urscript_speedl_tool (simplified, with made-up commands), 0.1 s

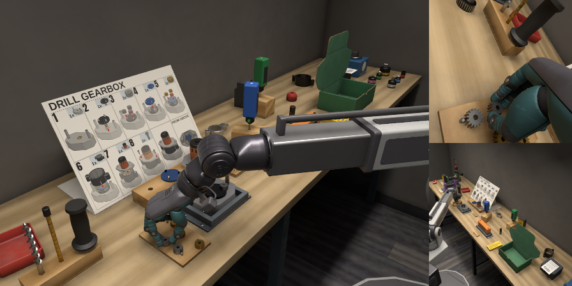R -112 552 576, 0 100 0, -100 0 -3, 12, tips 16 34 121, 24 62 122, 7 61 123, -8 31 76, -17 31 67. Base. Camera 575, 0 48 88, 100 1 0

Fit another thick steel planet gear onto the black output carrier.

speedl(in_tool([0.000, 0.000, 0.000, 0.00, 0.00, 0.00]), a=5)
rq_move(255)
set_thumb([0.000, 0.000, 0.000])
set_index([0.000, 0.000, 0.000])
set_middle([0.000, 0.000, 0.000])
set_ring([0.001, -0.003, -0.012])
set_little([0.004, 0.005, -0.014])
set_base([0.000, 0.000, 0.00])
